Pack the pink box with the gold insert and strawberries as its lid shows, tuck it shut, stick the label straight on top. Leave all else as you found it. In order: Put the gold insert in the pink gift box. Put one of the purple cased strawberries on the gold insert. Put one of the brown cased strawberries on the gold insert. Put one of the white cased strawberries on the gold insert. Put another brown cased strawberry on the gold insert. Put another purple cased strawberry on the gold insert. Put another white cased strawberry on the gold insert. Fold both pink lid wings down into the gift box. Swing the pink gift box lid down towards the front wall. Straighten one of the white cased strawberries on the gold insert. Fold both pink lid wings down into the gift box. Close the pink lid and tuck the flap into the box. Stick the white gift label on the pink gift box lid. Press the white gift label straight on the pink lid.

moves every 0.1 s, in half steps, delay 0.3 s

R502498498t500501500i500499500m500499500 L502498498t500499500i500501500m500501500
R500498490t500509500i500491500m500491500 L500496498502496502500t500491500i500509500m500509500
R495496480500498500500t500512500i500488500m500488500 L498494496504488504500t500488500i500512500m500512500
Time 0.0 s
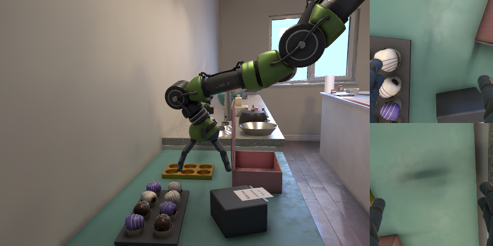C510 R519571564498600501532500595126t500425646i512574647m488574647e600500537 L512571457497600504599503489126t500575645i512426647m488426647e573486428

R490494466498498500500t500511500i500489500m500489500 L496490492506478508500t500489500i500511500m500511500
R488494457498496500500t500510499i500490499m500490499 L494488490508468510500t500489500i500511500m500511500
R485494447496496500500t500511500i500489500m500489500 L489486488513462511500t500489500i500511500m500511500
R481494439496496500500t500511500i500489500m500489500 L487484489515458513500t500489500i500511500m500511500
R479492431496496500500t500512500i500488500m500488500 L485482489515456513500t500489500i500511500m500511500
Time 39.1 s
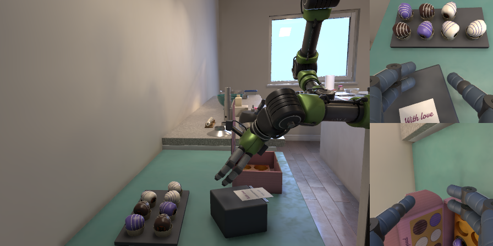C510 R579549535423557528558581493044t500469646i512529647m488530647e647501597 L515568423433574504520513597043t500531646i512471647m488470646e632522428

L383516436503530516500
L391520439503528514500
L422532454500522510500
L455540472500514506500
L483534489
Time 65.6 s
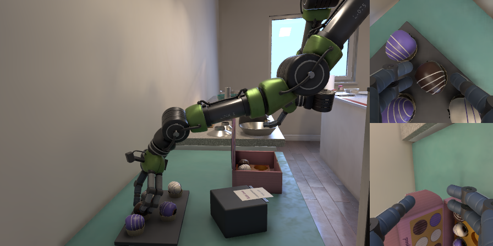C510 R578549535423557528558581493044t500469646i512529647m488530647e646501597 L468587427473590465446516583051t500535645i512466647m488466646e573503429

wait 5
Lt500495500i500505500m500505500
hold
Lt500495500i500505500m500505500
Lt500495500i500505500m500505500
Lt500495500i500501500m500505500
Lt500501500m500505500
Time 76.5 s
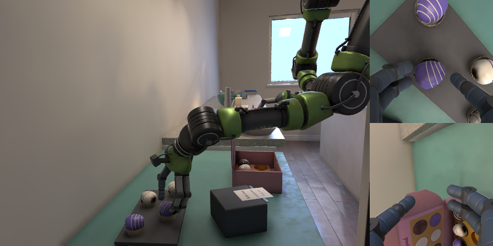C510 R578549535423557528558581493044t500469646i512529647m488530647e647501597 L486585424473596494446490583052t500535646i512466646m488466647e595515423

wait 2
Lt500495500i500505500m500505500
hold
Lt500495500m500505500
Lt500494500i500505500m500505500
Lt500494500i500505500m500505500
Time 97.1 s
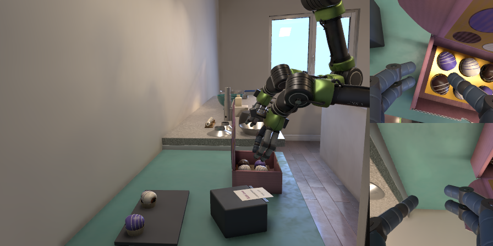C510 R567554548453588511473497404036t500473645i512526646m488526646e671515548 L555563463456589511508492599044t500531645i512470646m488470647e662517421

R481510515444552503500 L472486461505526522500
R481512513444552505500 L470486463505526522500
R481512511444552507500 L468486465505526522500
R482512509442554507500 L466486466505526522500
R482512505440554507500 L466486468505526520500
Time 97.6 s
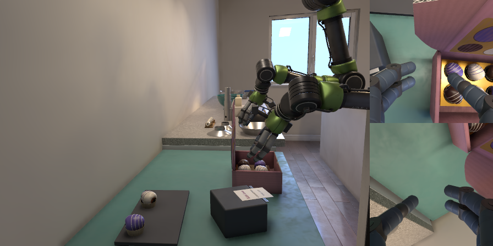C510 R563556550452587493440461430036t500473645i512526646m488526646e663518536 L549560455446581524529490595044t500531645i512470646m488470647e660518429

R482512501438556507500 L464486468505526520500
R482510497438558507500 L465486470505526520500
R484508495438560507500 L465488470507526522500
R486504495436560505500 L465488470505526522500
R486502493436560503500 L465488472505524522500
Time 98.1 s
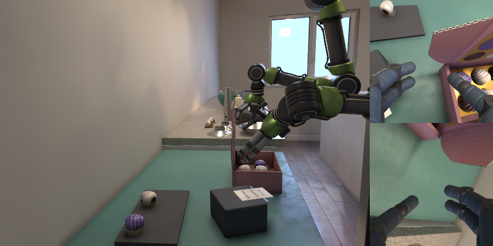C510 R559558551443579479425439474036t500473645i512526646m488526646e657520530 L542557449441572537546492588044t500531645i512470646m488470647e650520433

R488498493436560499500 L467488474505522520500
R490496492436558497500 L471488477505520518500
R494494492438554495500 L475490479505518514500
R496492492438552495500 L481492483503514512500
R498490494442546493500 L487494489
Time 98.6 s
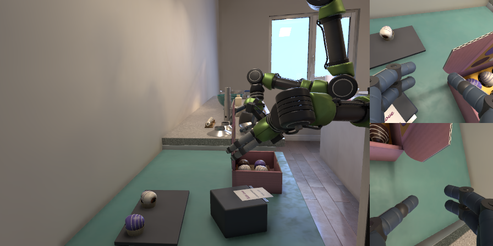C510 R555559550431567474429440536036t500473645i512526646m488526646e655520526 L535555444439561551562497579044t500531645i512470646m488470647e638522430

R500488496444542493500 L496496496500504504500
R502486498446538493500
R504486500448534493500
R504484500450532492500
R504486502456526492500
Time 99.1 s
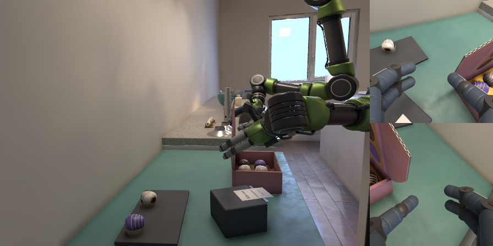C510 R554557548424559473447469579036t500473645i512526646m488526646e654519523 L531554441439556556568500573044t500531645i512470646m488470647e633522429

R504488502468518494500
hold
hold
hold
hold
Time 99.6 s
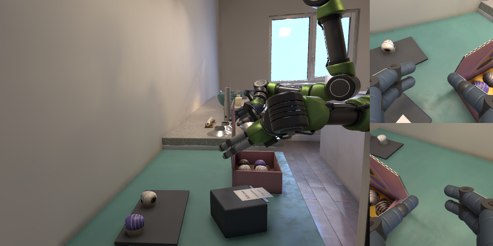C510 R554554548422555470463499593036t500473645i512526646m488526646e653519522 L531554441439556556568500573044t500531645i512470646m488470647e633522429

hold
hold
L502500500
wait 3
R498498500 L500498500 B499500500
R496498500 L498498500 B498501499
R492498500 L496498500 B496501498
R490498500 L494498500 B495501497
R486498501 L492498498 B494502497
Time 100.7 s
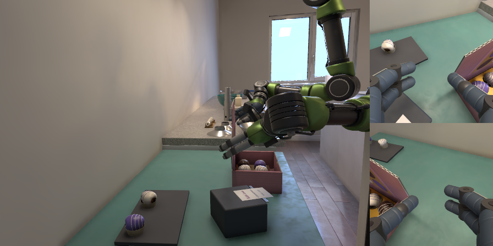C510 R554554549422555470464500593036t500473645i512526646m488526646e653519522 L531554441439556556568500573044t500531645i512470646m488470647e633522429

R482498501500498502500 L488498499500498500500 B493502497
R478500501 L484500499 B492502497
R476500499 L482500499 B491503496
R472500501500498500500 L482498499500498500500 B490503495
R470498499 L480498497500496500500 B489503494
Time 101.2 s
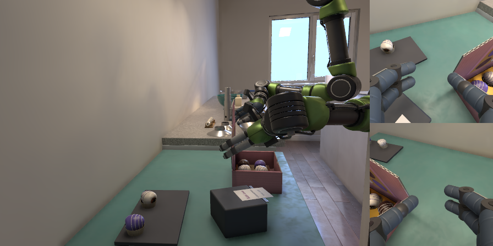C510 R554554549422554470464500593036t500473645i512526646m488526646e655520523 L531554441440556557568500573044t500531645i512470646m488470647e634522427

R466498500500496500500 L478498497 B488503494
R466500500 L476498499500496500500 B487504494
R462498500500496500500 L474498497 B487504494
R460498500500496500500 L472500495500496500500 B486504494
R456498500 L470500495 B485505493
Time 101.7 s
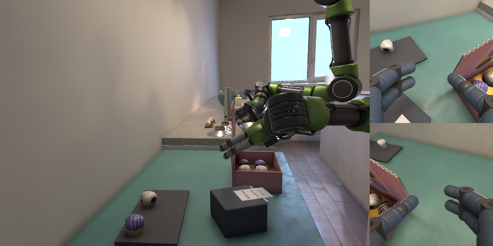C510 R555554549422554470465500594036t500473645i512526646m488526646e658521526 L532554442440556557568500573044t500531645i512470646m488470647e635522424

R454498500500496500500 L468500496500496500500 B484505493
R454498500 L470498497500496500500 B484505492
R454498498500496500500 L470498497500496502500 B484504492
R452498500500496500500 L468498498500496502500 B484505492
R450498500500496500500 L466498498500496500500 B483505492
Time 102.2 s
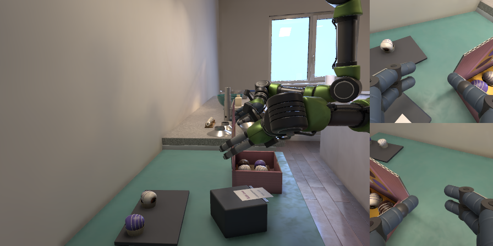C510 R555554548422554470464500593036t500473645i512526646m488526646e661522529 L532554441440556557568500573044t500531645i512470646m488470647e636522420

R450498500500496500500 L464498496500496500500 B483505492
R450498498500496500500 L466498496500494500500 B483505492
R450498500500496502500 L468498496 B483505492
R450498500500496502500 L466498496500496500500 B483505492
R452498500500496500500 L466498496500496500500 B484505492
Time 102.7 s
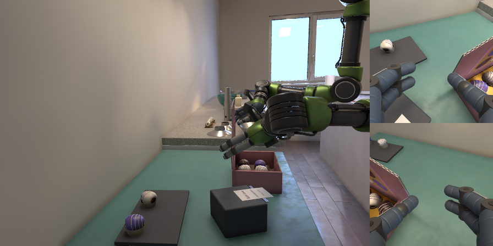C510 R554554548422555470464500593036t500473645i512526646m488526646e663522532 L531554441440556557568500573044t500531645i512470646m488470647e637521417

R452498500500496500500 L466498496500496500500 B484505492
R452500498500496500500 L468500498500496500500 B484504492
R454500498 L468498498500496500500 B484504493
R456498500500496500500 L470498497500496502500 B485504493
R460498500 L472498497500496502500 B486504493
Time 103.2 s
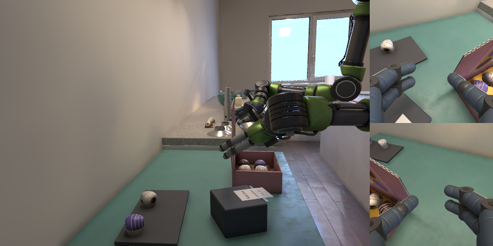C510 R554554548422554470464500593036t500473645i512526646m488526646e664521534 L531554441440556557568499573044t500531645i512470646m488470647e638520413

R460498500502496500500 L474498495500496500500 B487504493
R462498500 L474498497 B487504494
R464498500500496500500 L474498497500496500500 B488504495
R466498500 L478498497 B489503495
R470498499 L480498497 B490503495
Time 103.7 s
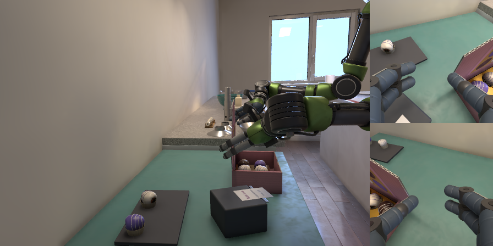C510 R554554549422554470464500593036t500473645i512526646m488526646e664519536 L531554441440556557568500573044t500531645i512470646m488470647e638519410

R472498499500498500500 L482500499500498500500 B490503495
R476498499 L484498499 B491503496
R480498499 L486498499500498500500 B493502497
R484498499 L488498497500498500500 B494501497
R484498501500498500500 L490498498 B495501498
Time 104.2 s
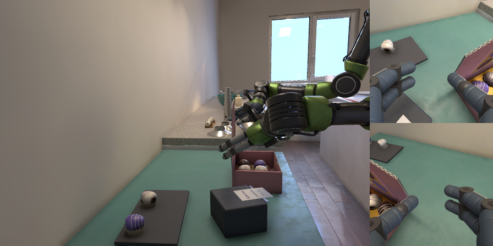C510 R554554548422555470464500593036t500473645i512526646m488526646e665517536 L531554441440556557568500573044t500531645i512470646m488470647e638517408

R488500503 L492498500 B496501498
R494498500
R498500500 L498500498 B499501499
hold
R500498500
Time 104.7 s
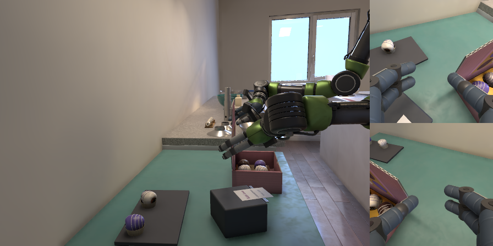C510 R553554548422555469464500593036t500473645i512526646m488526646e664516537 L531554441440556557568500573044t500531645i512470646m488470647e638517408

hold
hold
hold
R501498486498490502500 L507498516502512502500t500496500i500504500m500504500
R499498470498478506500 L511498529504526504500t500497500i500502500m500503500
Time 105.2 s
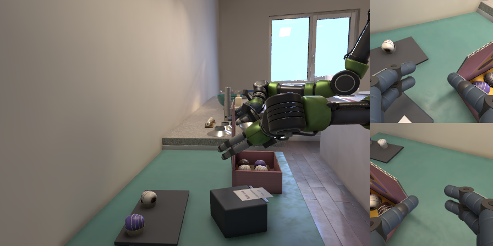C510 R553554548422555470464500593036t500473645i512526646m488526646e664516537 L530554441440556557568500573044t500531645i512470646m488470647e638517407

R496500458496470508500 L514498541506536506500t500494499i500504499m500505499
R496500454496468508500 L514498545508536508500t500499500i500501500m500502500
R496500454498474506500 L514498545506530506500t500496499i500503499m500504499
R496498454498480504500 L514498545504522504500t500500501i500500501m500499500
R496498456 L514498543m500499500
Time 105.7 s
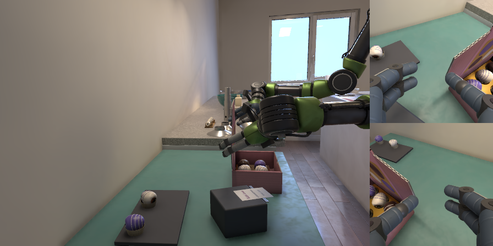C510 R552554543425551458451500587036t500473645i512526646m488526646e660514538 L532554447448552568579500561035t500527645i512474646m488474646e633515407

R496498458 L512498539
R497498470 L509498530t500501500
R499498484
hold
hold
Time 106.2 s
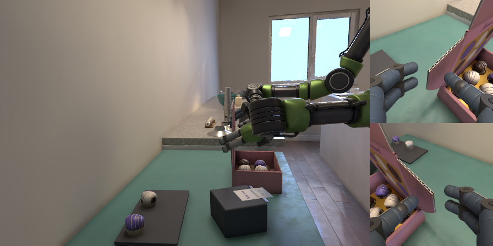C510 R551554534428550451444500583036t500473645i512526646m488526646e658514537 L534554456454550573585500553036t500527646i512473647m488474646e631514409

hold
Rt500504500i500496500m500496500 Lt500495500i500506500m500505500
hold
Rt500504500i500496500m500496500 Lt500495500i500506500
Rt500504500i500496500m500496500 Lt500495500i500506500m500505500
Rt500504500i500496500m500496500 Lt500495500i500506500m500505500
